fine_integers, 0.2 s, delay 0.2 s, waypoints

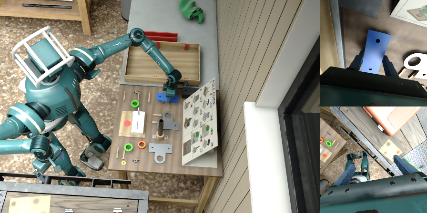R 342 -337 411, 0 0 -100, 0 -100 0, 110. L 426 471 28, -12 -7 -99, 51 -86 0, 53. Base. Camera 1015 -642 1871, -27 47 -84, 84 54 4
34186,-33739,41108,31413,-1,-1,11000,42562,47093,2766,29909,8162,-2071,5290,0,0,0

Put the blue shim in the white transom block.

34171,-33766,41093,31416,1,0,11000,41781,42729,9192,28463,12891,-1732,4100,-41,16,2
